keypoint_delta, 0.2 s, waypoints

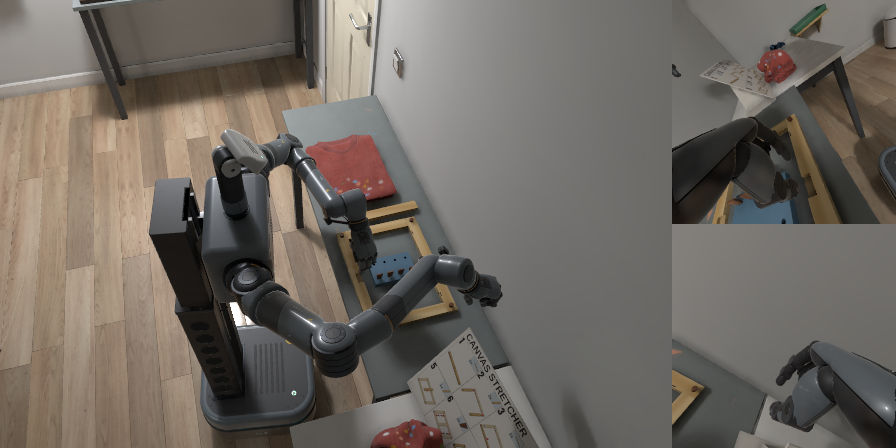R 400 1266 716, 1 100 -1, 98 0 18, 12, tips 17 27 123, 25 67 125, 6 44 75, -13 40 66. L 102 1472 961, 0 100 0, -42 0 91, 15, tips 17 -25 124, 25 -68 125, 6 -44 75, -13 -40 67. Base. Camera 1575, 1 79 61, 100 -2 0

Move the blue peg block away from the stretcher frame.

R499500499506500500497500499t500501500i500500500m500500500r500500499 L500499499498501505502501496t501501500i500500500m500500500r500500500 B500500526
